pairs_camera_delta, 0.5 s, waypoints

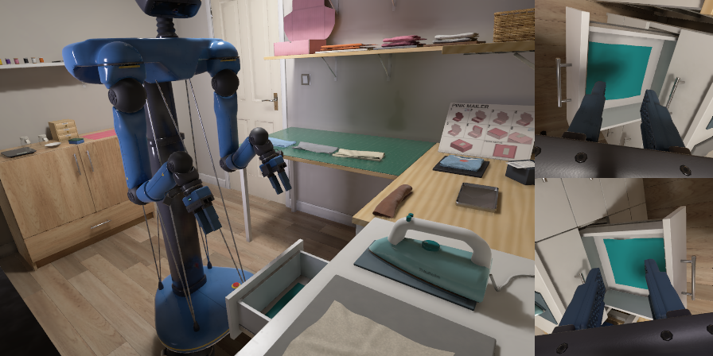R -170 153 972, 45 89 -3, -61 33 72, 45. L 62 43 1224, 43 90 0, 63 -30 -72, 40. Base. Camera 1380, -6 -93 -36

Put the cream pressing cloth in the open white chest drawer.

R: position x=+0 y=-1 z=+0 | L: position x=+0 y=-1 z=+0 | base forward=+4 left=+7 turn_left=+2.1
